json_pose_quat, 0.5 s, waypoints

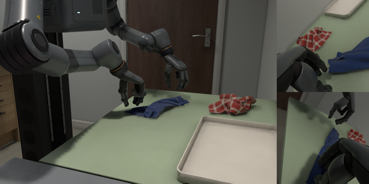R 268 34 40, 0 -1 -100, 59 81 -1, 23, tips 17 27 124, 25 67 124, 6 67 125, -13 40 67. L 380 254 63, -7 0 -100, -97 21 7, 31, tips 17 -23 124, 26 -70 125, 6 -71 125, -13 -40 67. Base. Camera 641 -837 333, -36 90 -26, 93 37 0
{"right": {"position": [0.268, 0.034, 0.040], "rotation": [0.001, 0.308, 0.951, -0.006], "gripper": 0.023, "thumb": [0.017, 0.027, 0.124], "index": [0.025, 0.067, 0.124], "middle": [0.006, 0.067, 0.125], "ring": [-0.013, 0.040, 0.067]}, "left": {"position": [0.380, 0.254, 0.063], "rotation": [0.028, 0.628, -0.778, -0.022], "gripper": 0.031, "thumb": [0.017, -0.023, 0.124], "index": [0.026, -0.070, 0.125], "middle": [0.006, -0.071, 0.125], "ring": [-0.013, -0.040, 0.067]}, "base": [0.000, 0.000, 0.000]}

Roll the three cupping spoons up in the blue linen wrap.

{"right": {"position": [0.267, 0.037, 0.017], "rotation": [-0.002, 0.297, 0.955, -0.008], "index": [0.025, 0.066, 0.124]}, "left": {"index": [0.026, -0.071, 0.125], "ring": [-0.013, -0.041, 0.066]}, "base": [0.000, 0.000, 0.001]}
